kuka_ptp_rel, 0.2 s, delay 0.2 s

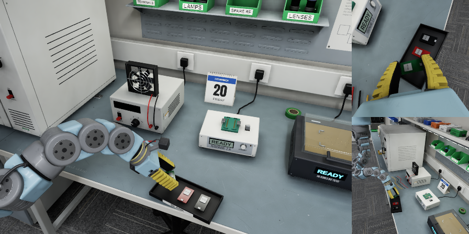R joints -21 -1 29 35 -135 26 34, 549 214 61, 54 34 -77, 53 -85 0, 51. Torso joints 276. Base. Camera 766 -290 672, -31 75 -58, 93 37 0

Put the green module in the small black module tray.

PTP_REL {A1 -2.95, A2 -0.64, A3 0.26, A4 -0.93, A5 -1.93, A6 -1.15, A7 0.57}
GRIP(45.1)
